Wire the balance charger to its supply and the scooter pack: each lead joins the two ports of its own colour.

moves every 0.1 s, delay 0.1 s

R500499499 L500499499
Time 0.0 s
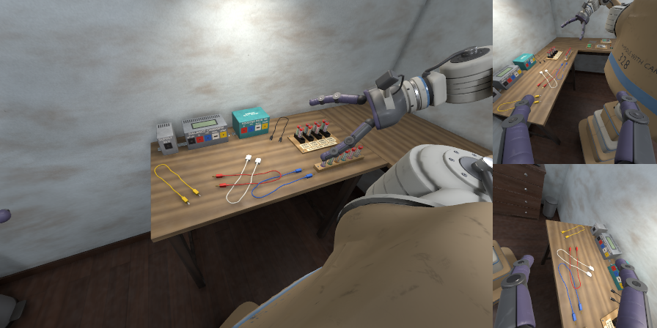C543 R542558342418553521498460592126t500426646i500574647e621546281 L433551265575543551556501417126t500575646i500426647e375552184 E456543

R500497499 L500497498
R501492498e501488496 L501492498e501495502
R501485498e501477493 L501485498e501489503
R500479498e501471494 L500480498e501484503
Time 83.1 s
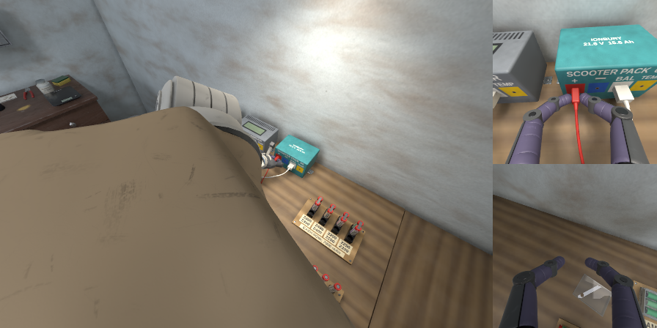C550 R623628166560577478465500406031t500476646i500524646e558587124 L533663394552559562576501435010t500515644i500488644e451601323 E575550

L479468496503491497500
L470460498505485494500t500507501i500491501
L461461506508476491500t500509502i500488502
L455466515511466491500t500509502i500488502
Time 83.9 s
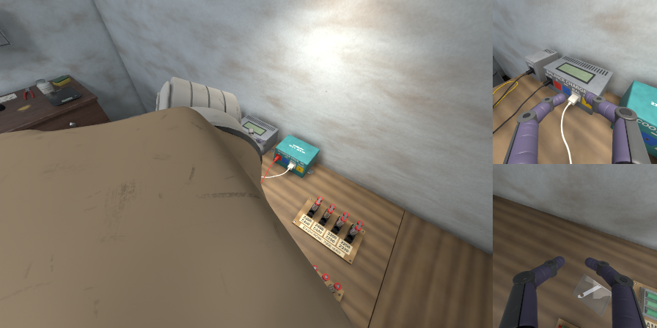C550 R623628166560577478465500406031t500476646i500524646e558587125 L506641402508541591600493494029t500523646i500478646e457608304 E575550

L473525481491464500500e572510493
L477532468488470500500e567503484
L481538462487474499500e561498481
L486538464488480499500e547495487
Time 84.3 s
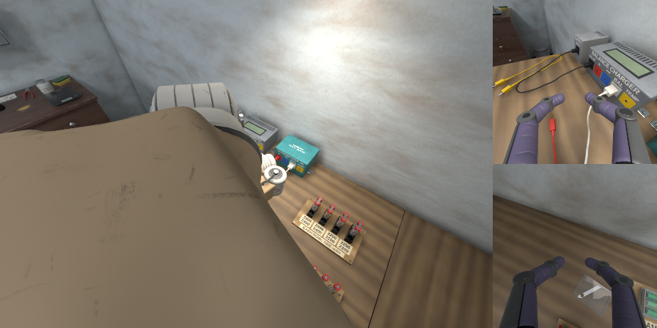C550 R623628166560577478465500406031t500476646i500524646e558587124 L491653393461552576587495549031t500524646i500476647e484612299 E575550

L490528473491486499500
L493515483495491500500
L496505492497495500500
hold
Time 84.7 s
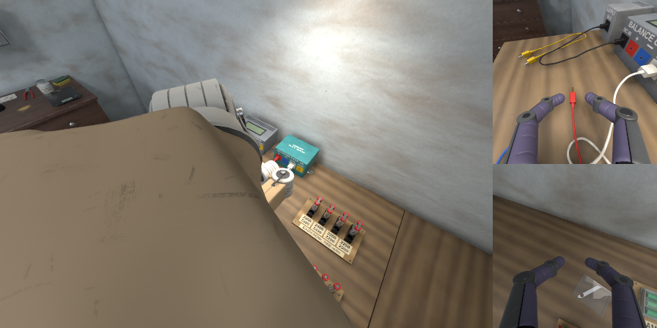C550 R623628166560577478465500406031t500476646i500524646e558587124 L487663383449559562577500564031t500524646i500476647e497611296 E575550

L499499500
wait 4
L499500501
hold
hold
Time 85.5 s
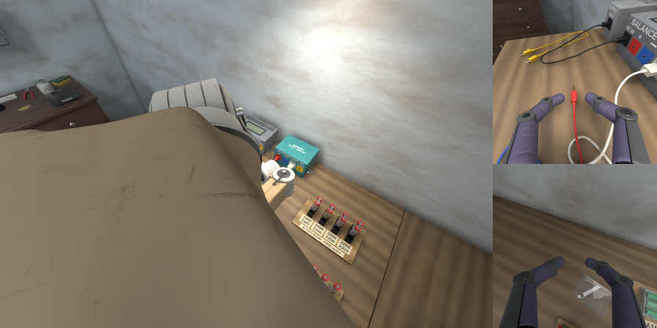C550 R623628166560577478465500406031t500476646i500524646e558587124 L487663383448560561576501565031t500524646i500476647e498611296 E575550

hold
L498504501t500498500i500504499
L496509503t500492498i500513496
L494517505t500497499i500506498
L492522506501501499500t500501501i500498501
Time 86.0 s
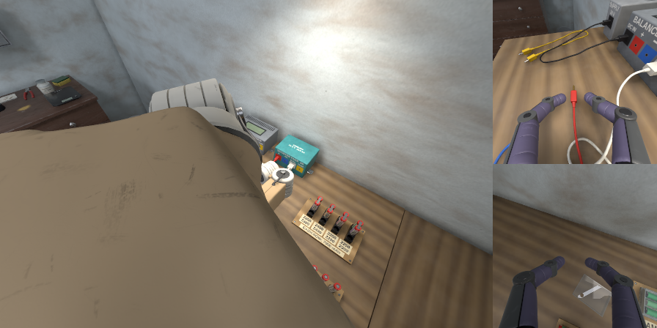C550 R623628166560577478465500406031t500476646i500524646e558587124 L486666384448560561576501565024t500521645i500481645e497611297 E575550

L493520506t500498500i500502500
L495513504t500502501i500497502
L497506501t500494498i500508498
L498502500t500501501i500497502
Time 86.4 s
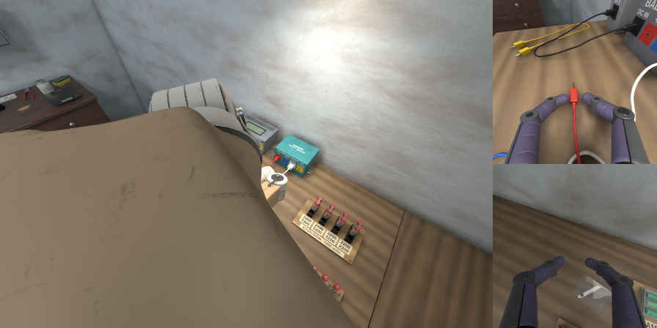C550 R623628166560577478465500406031t500476646i500524646e558587124 L484674386449560562577500564020t500520645i500483645e496611300 E575550

Li500496501
Lt500498501i500502501
Lt500497501
L499500500499500500500t500496500
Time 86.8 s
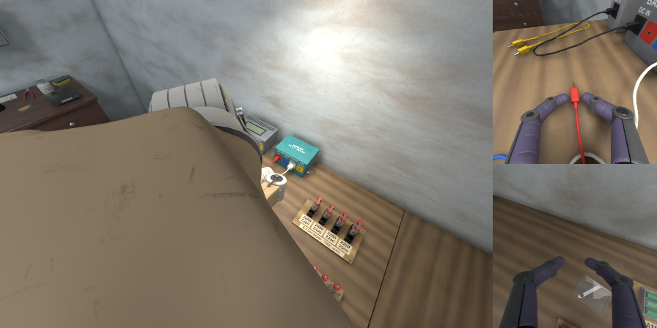C550 R623628166560577478465500406031t500476646i500524646e558587124 L484674386449560562577499564019t500518646i500483646e496611300 E575550

Lt500495500i500504500
Lt500494500i500504501
Li500504501
Lt500492496i500511495
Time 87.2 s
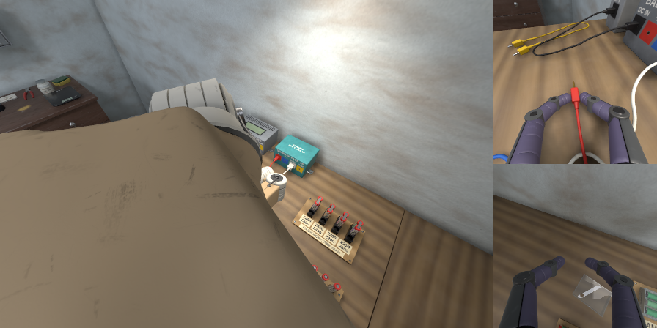C550 R623628166560577478465500406031t500476646i500524646e558587124 L484674386449560562577499564011t500515647i500487647e496611300 E575550

L498501500t500476487i500533479
Lt500464475i500547459
Lt500461472i500550454
hold
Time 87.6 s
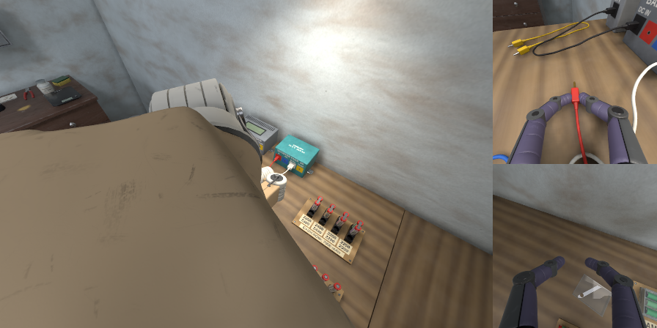C550 R623628166560577478465500406031t500476646i500524646e558587124 L484674386449560562577500564006t500513645i500490646e496611300 E575550

hold
L498492498
L496482497
L495469495t500464476i500549458
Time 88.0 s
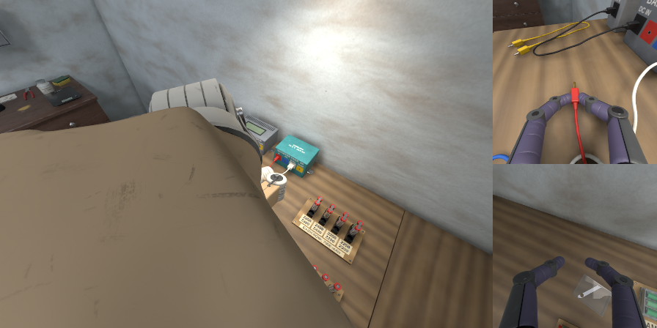C550 R623628166560577478465500406031t500476646i500524646e558587124 L484673386449560562577500564006t500512645i500490646e496611299 E575550

L494462495500501500500t500469480i500544466
L495467503500504501500t500474485i500538474
L495478515500509502500t500476487i500535477e483502503
L496486537501522503500t500472484i500540472
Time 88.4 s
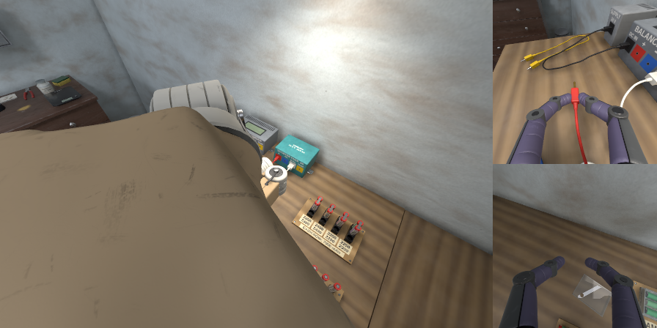C550 R623628166560577478465500406031t500476646i500524646e558587124 L482660385451560563579500562006t500512645i500490646e493612295 E575550

L495491553501534503500t500468480i500544466
L496496546501538503500t500472484i500540472
L496498531501538502500t500469481i500544466
L496499522501539501500t500465477i500547460
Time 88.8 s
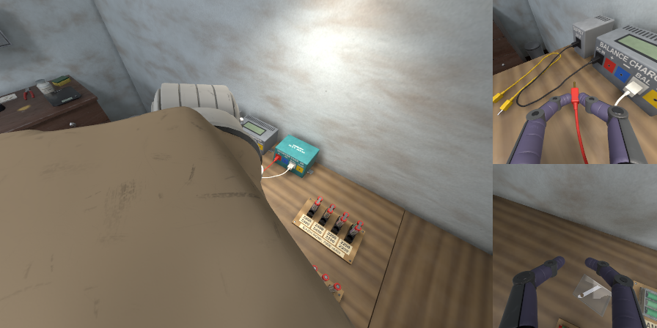C550 R623628166560577478465500406031t500476646i500524646e558587124 L481656403476558578596504526006t500512645i500490646e472612299 E575550

L496500519500540500500t500462473i500550454
L498503520500540500500e442468535
L499506522500539499500
L503511525499535499500
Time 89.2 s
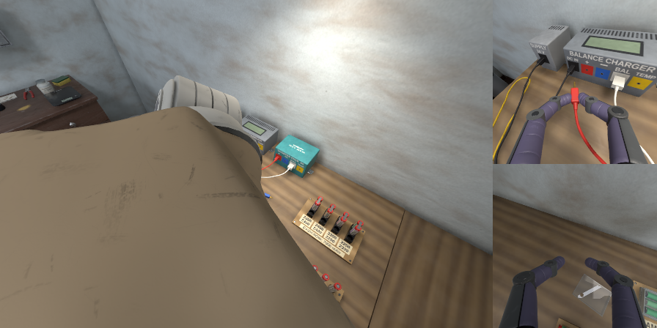C550 R623628166560577478465500406031t500476646i500524646e558587125 L482656413519556580596507472006t500512645i500490646e446602307 E575550

L507515526499529499500
L508513522500519499500
L506508515500511499500
L503503506t500465475i500549457
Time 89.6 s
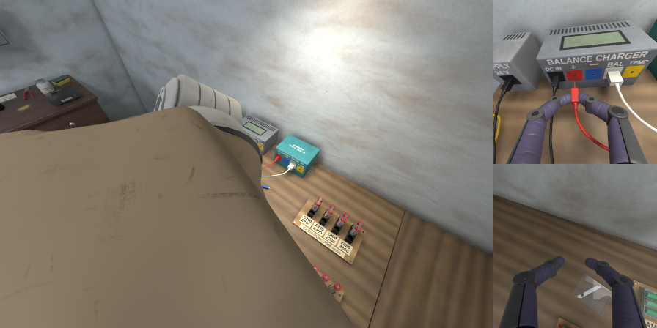C550 R623628166560577478465500406031t500476646i500524646e558587124 L486662423550556566576507436006t500512645i500490646e444593329 E575550

Lt500469481i500544466
Lt500474486i500538474
Lt500480490i500532481
Lt500482492i500528484
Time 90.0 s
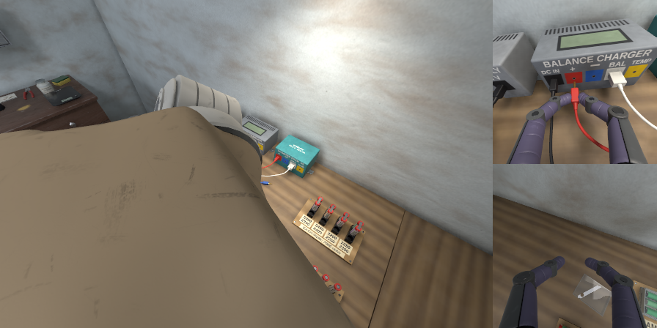C550 R623628166560577478465500406031t500476646i500524646e558587124 L487663424553556564574506433006t500512645i500489646e446592333 E575550

hold
hold
L499497498
hold
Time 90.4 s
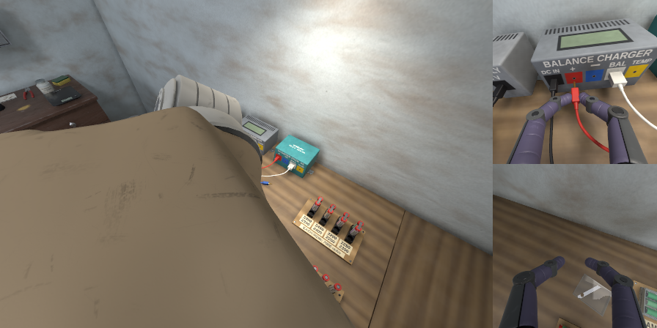C550 R623628166560577478465500406031t500476646i500524646e558587124 L487663424553556564574506433007t500513646i500490646e446592333 E575550

hold
hold
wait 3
L502499502499501501500
L504499505
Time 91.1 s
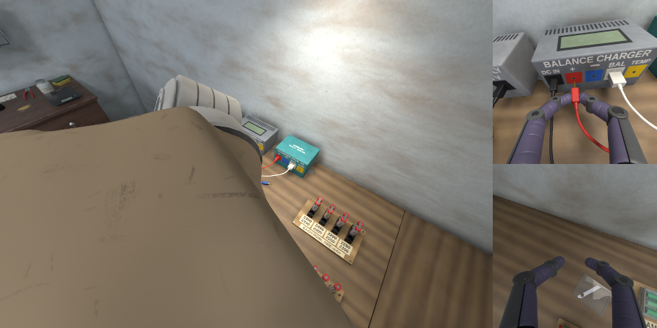C550 R623628166560577478465500406031t500476646i500524646e558587124 L487663424553556564574506433007t500513646i500490646e446592333 E575550

L504498505
L503498504
L504498505
L505498506
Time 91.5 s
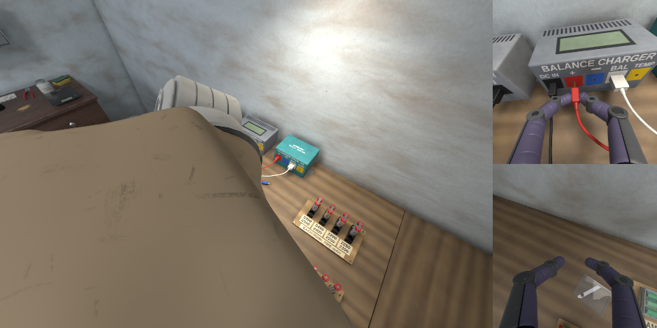C550 R623628166560577478465500406031t500476646i500524646e558587124 L489663426553557563573506432007t500513646i500490646e448592336 E575550

L507497507t500478489i500530482
L508497509t500474486i500535477
L508498509t500471483i500540472
L509497510t500467479i500543466
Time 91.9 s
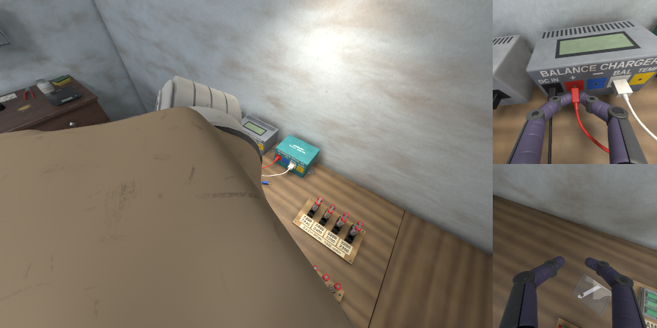C550 R623628166560577478465500406031t500476646i500524646e559587125 L491664429553558562573506432006t500513646i500490645e450591339 E575550

L509497511t500464475i500546461
L509498511t500461472i500549456
L509498511
hold
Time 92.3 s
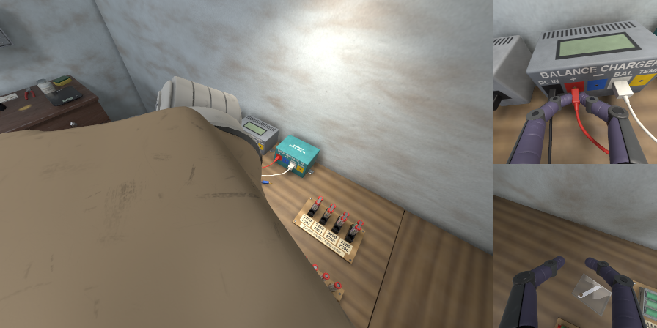C550 R623628166560577478465500406031t500476646i500524646e559587126 L491663430552558562574506433006t500513645i500491645e452591341 E575550

hold
hold
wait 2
L504498505
L500498500t500469481i500541470
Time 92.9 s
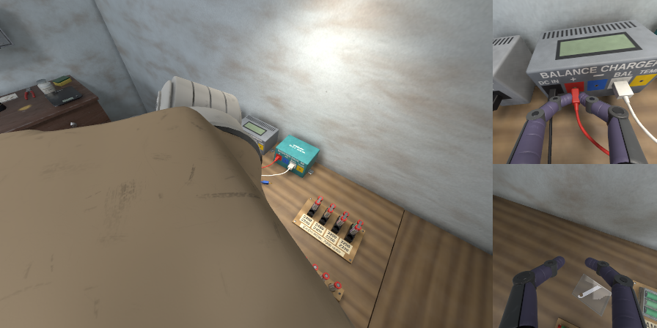C550 R623628167560577478465500406031t500476646i500524646e559587126 L491663431552558563574507433005t500512645i500491645e452591341 E575550

L499499500t500489495i500516492
L500499500t500501500i500499500
L501498500t500503500i500497500
Lt500503500
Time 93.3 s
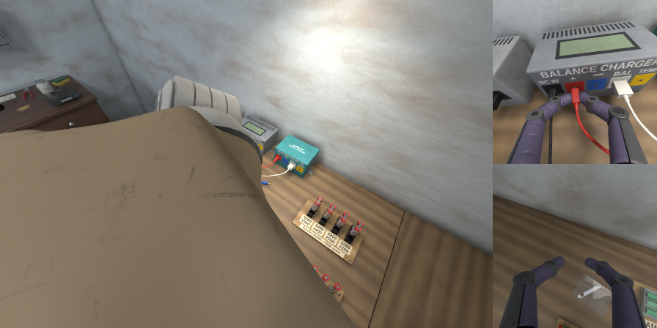C550 R623628166560577478465500406031t500476646i500524646e558587124 L490663428552558563574507433007t500513645i500490645e450591338 E575550

hold
Li500499500
Lt500499500
Li500498500
hold
hold
Li500498501
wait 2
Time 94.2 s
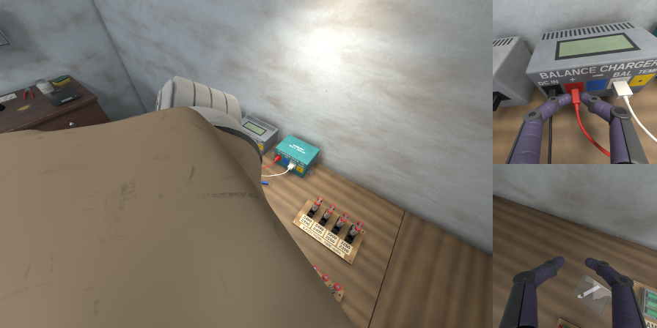C550 R623628166560577478465500406031t500476646i500524646e558587124 L491663429553557563573506432012t500516646i500487645e450591338 E575550

L497500497
L495501494i500498501
L494502492
L494502493i500499500
L496501495i500501500
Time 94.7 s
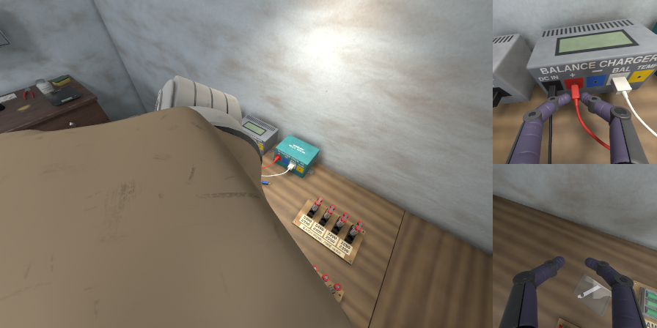C550 R623628166560577478465500406031t500476646i500524646e558587124 L489664427553557563573507432014t500516646i500486646e449592336 E575550

Li500499500
Lt500501500i500498500
Lt500496500i500503501
Li500503501
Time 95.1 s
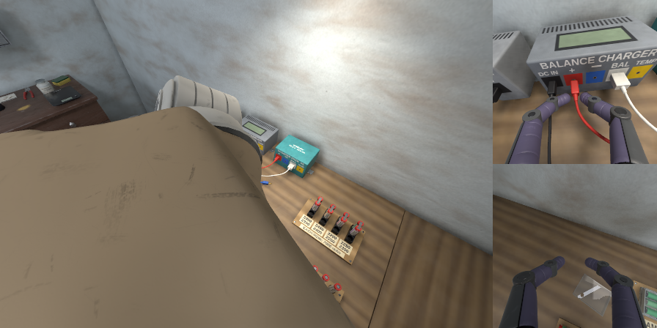C550 R623628166560577478465500406031t500476646i500524646e558587124 L488665426553557563573506432014t500516646i500485646e448592336 E575550

hold
Lt500501500i500505500
Lt500495498i500509497
Lt500494498i500509496
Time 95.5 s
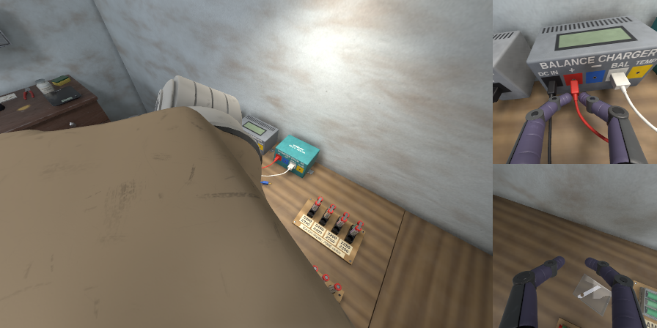C550 R623628166560577478465500406031t500476646i500524646e558587124 L488665426553557563573506432010t500514646i500488647e448592336 E575550

Lt500493498i500509496
Li500507497
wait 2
L501498501t500496498
L502498502
L503498504
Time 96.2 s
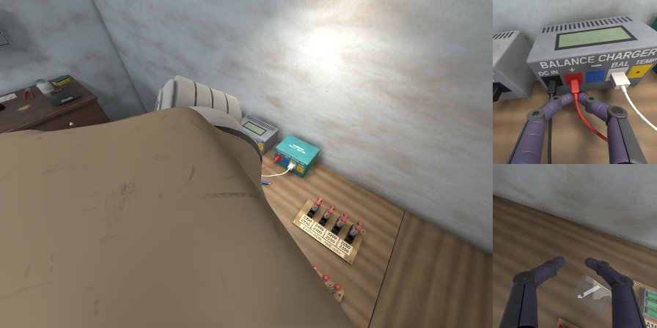C550 R623628166560577478465500406031t500476646i500524646e558587124 L488665426553557563573506432005t500512646i500490646e448592336 E575550

L506498506
L508497508
L509496510t500495499i500506498
L509496511501500500500
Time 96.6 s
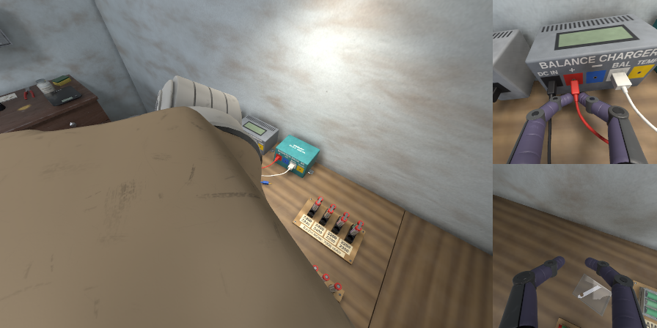C550 R623628166560577478465500406031t500476646i500524646e559587125 L489665427553558562573506432006t500512645i500490646e450592338 E575550

L510496511
Lt500494498i500508497
L505500506t500492497i500511496
hold
